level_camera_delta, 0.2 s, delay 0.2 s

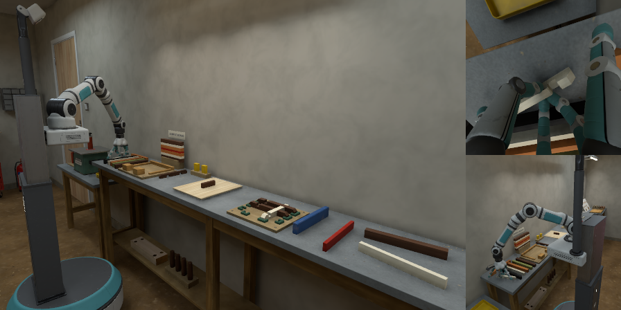R -869 460 2205, 0 100 0, 91 0 -42, 11, tips 0 -13 145, 101 -33 140, 6 12 145, -7 12 145, -101 -33 139. Base. Camera 484, 0 19 98, 100 -1 0

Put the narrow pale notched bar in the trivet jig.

R500463500500500499489t500522484i499500501m492481487r508483488l505502503
